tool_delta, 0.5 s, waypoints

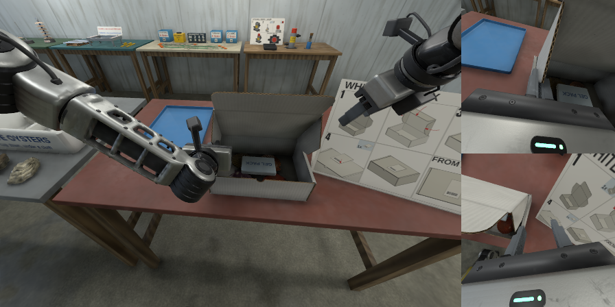R 278 188 333, -1 86 51, 92 -19 35, 51. L -45 310 380, 9 37 92, 99 1 -10, 2. Base. Head 3 42. Camera 442, 0 67 74, 100 0 0

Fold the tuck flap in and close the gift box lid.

R551508491504496459508 L499500500501499500498 B500500500
